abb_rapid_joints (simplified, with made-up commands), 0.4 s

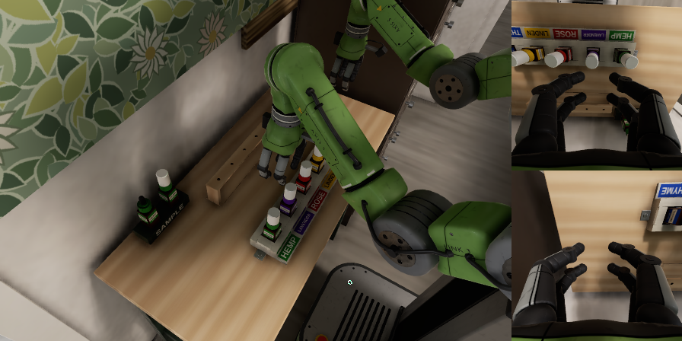R joints 23 -15 50 75 126 140 12, 433 -349 138, 0 0 -100, -2 100 0, 34, tips 19 -25 147, 18 25 147, -18 25 146, -18 -25 146. L joints -20 -21 52 87 105 165 35, 404 80 184, 0 0 -100, -1 100 0, 35, tips 18 25 147, 18 -25 147, -18 -24 147, -18 24 147. Torso joints 839. Base. Camera 208 511 763, 32 -53 -78, -84 -54 2
T_ROB_R: MoveAbsJ [23.3,-15.1,49.6,74.7,126.1,140.1,11.8], v10, fine, tool0;
T_ROB_R: g_MoveTo 34.1;
T_ROB_R: Set_thumb [18.5,-24.9,147.0];
T_ROB_R: Set_index [18.4,25.2,147.1];
T_ROB_R: Set_middle [-18.4,25.0,146.3];
T_ROB_R: Set_ring [-18.4,-24.5,146.4];
T_ROB_L: MoveAbsJ [-19.9,-21.3,52.4,87.3,104.6,165.0,35.4], v10, fine, tool0;
T_ROB_L: g_MoveTo 34.7;
T_ROB_L: Set_thumb [18.2,25.3,146.7];
T_ROB_L: Set_index [18.4,-25.4,146.9];
T_ROB_L: Set_middle [-18.4,-24.3,146.6];
T_ROB_L: Set_ring [-18.4,24.4,146.6];
Set_torso [838.7];
Set_base [0.0,0.0,0.0];

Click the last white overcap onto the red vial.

Stop;
